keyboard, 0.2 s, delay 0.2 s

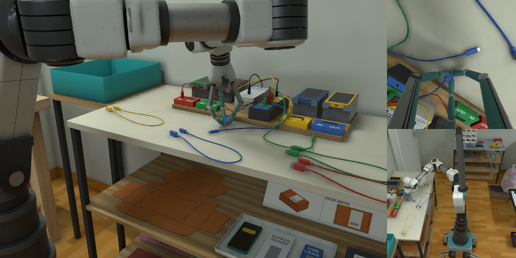R 104 385 1065, 11 98 18, -89 2 45, 14, tips 0 -13 199, 9 6 198, -13 8 199. Base. Camera 403, 0 36 93, 100 0 0

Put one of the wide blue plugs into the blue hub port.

> z3 thumb 0 -2 0 index 3 1 0 middle -3 2 0
